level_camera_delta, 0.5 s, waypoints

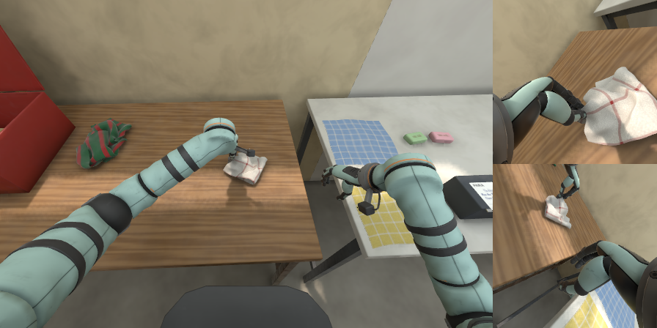R 237 477 280, 0 100 0, -48 0 88, 39, tips 13 13 105, 17 65 106, 3 66 105. L -45 514 438, 0 100 0, -7 0 -100, 0, tips 13 -27 105, 17 -38 104, 4 -39 105. Base. Head 0 46. Camera 1375, 0 79 61, 100 0 0

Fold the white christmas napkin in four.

R500500500500500500501t500500500i500500500m500500500 L519439497t504472488i498516491m501508494 B500500500
